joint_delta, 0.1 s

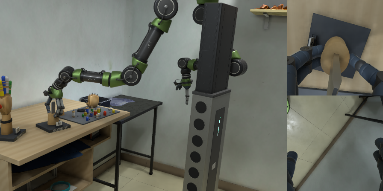R joints -1 -45 139 0 -107 36, 208 -269 134, 33 -37 -87, 76 -43 48, 126, tips 0 -75 146, 12 74 147, -12 74 147. L joints 34 17 75 12 -55 146, 552 538 78, -4 16 -99, 99 12 -2, 38, tips 0 29 145, 12 -26 146, -12 -28 147. Torso joints 827. Base. Camera -730 1457 552, 58 -79 -22, -79 -60 7

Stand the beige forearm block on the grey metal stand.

Ri500500500m500500500 L501499489503512495485t500483496i500514496m500516495 B500500500
